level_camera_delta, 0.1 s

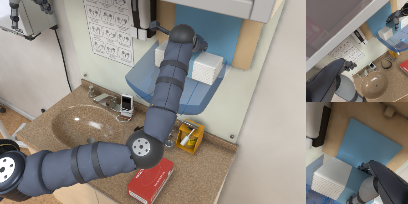R 118 476 766, -2 95 32, 55 -26 80, 77, tips 13 -1 126, 21 92 126, 4 91 126, -12 92 122, -28 100 105. L -348 298 695, 0 100 0, -53 0 -85, 96, tips 15 12 123, 21 -106 124, 4 -106 125, -13 -107 122, -28 -104 102. Camera 1042, 0 67 74, 100 0 0

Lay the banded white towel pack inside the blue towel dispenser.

R500498502500500500485t501529500i499488501m501495500r500496500l499502498 L499500500
